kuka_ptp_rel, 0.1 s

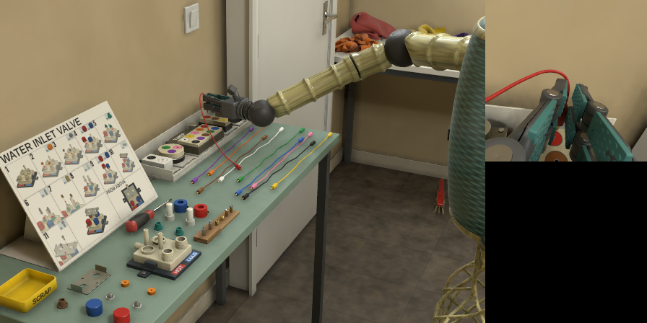R joints 79 45 73 75 -20 51 120, 1061 -431 103, 96 -27 -6, -27 -96 1, 10. Torso joints 685. Base. Camera -23 1583 906, 39 -82 -41, -90 -43 0

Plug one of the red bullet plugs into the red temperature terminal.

GRIP(0.4)
